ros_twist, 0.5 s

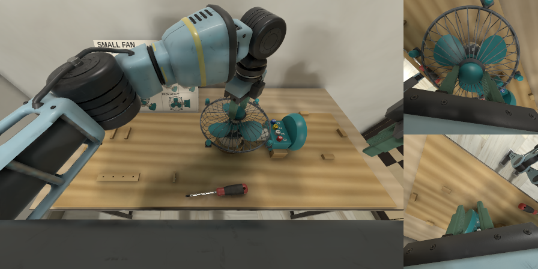R 372 -401 229, 1 0 -100, -70 71 -1, 26. L 523 -112 194, 0 0 -100, 71 -70 0, 47. Base. Head 0 55. Camera 199 1 518, 58 0 -81, 0 -100 0

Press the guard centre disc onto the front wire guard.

right_twist: {linear: {x: 0.000, y: 0.000, z: 0.000}, angular: {x: 0.00, y: 0.00, z: 0.00}}
right_gripper: {position: 0.026}
left_twist: {linear: {x: 0.000, y: 0.000, z: 0.036}, angular: {x: 0.00, y: 0.00, z: 0.00}}
left_gripper: {position: 0.037}
cmd_vel: {linear: {x: 0.000, y: 0.000}, angular: {z: 0.000}}
head: {pan: 0.00, tilt: 0.00}
